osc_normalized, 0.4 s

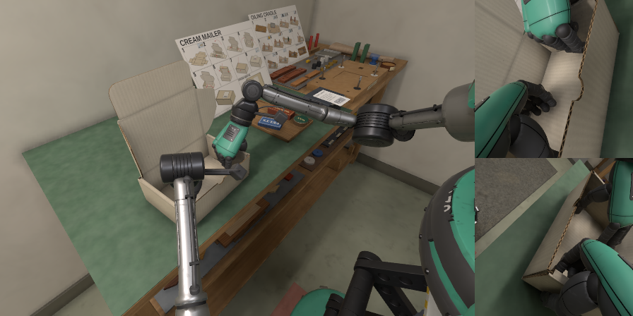R 521 -94 18, 6 -16 -99, 4 99 -16, 5, tips 16 29 124, 17 52 121, 7 45 63, -10 45 57, -22 42 51. L 547 53 17, 12 10 -99, -69 72 -1, 69, tips 13 -4 124, 21 -89 125, 4 -88 125, -12 -89 121, -28 -91 108. Base. Camera 213 290 477, 47 -60 -65, -79 -61 -1

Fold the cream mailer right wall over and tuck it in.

[0.007, 0.029, 0.056, -0.056, -0.009, 0.039, 1.00, 0.000, 0.000, 0.000, 0.000, 0.000, 0.000, 0.000, 0.000, 0.000, 0.000, 0.000, 0.000, 0.000, 0.000, 0.000, 0.000, 0.000, 0.000, 0.000, 0.000, 0.000, -0.39, 0.000, 0.000, 0.000, 0.000, 0.000, 0.000, 0.000, 0.000, 0.000, 0.000, 0.000, 0.000, 0.000, 0.000, 0.000, -0.001, -0.002, -0.003]
